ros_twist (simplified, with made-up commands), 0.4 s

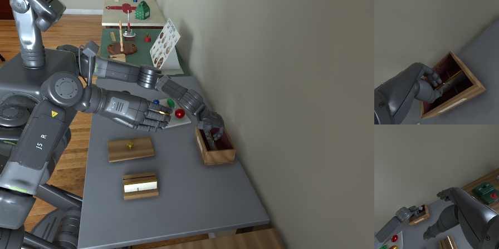R 388 -191 397, 32 78 -54, 91 -41 -4, 96, tips 15 -12 123, 21 106 124, 4 106 125, -13 107 122, -28 104 102. L 622 105 78, 0 18 -98, -98 -19 -4, 11, tips 15 -34 124, 24 -60 126, 7 -60 125, -10 -40 65, -22 -39 58. Base. Camera 457 -798 782, 5 81 -58, 100 -1 7

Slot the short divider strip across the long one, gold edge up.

right_twist: {linear: {x: 0.000, y: 0.000, z: 0.000}, angular: {x: 0.00, y: 0.00, z: 0.00}}
right_gripper: {position: 0.096}
right_thumb: {thumb_x: 0.000, thumb_y: 0.000, thumb_z: 0.000}
right_index: {index_x: 0.000, index_y: 0.000, index_z: 0.000}
right_middle: {middle_x: 0.000, middle_y: 0.000, middle_z: 0.000}
right_ring: {ring_x: 0.000, ring_y: 0.000, ring_z: 0.000}
right_little: {little_x: 0.000, little_y: 0.000, little_z: 0.000}
left_twist: {linear: {x: -0.113, y: -0.113, z: 0.066}, angular: {x: -0.01, y: 0.02, z: -0.69}}
left_gripper: {position: 0.011}
left_thumb: {thumb_x: 0.000, thumb_y: 0.000, thumb_z: 0.000}
left_index: {index_x: 0.000, index_y: 0.000, index_z: 0.000}
left_middle: {middle_x: 0.000, middle_y: 0.000, middle_z: 0.000}
left_ring: {ring_x: 0.000, ring_y: 0.001, ring_z: 0.003}
left_little: {little_x: 0.000, little_y: 0.000, little_z: 0.004}
cmd_vel: {linear: {x: 0.000, y: 0.000}, angular: {z: 0.000}}
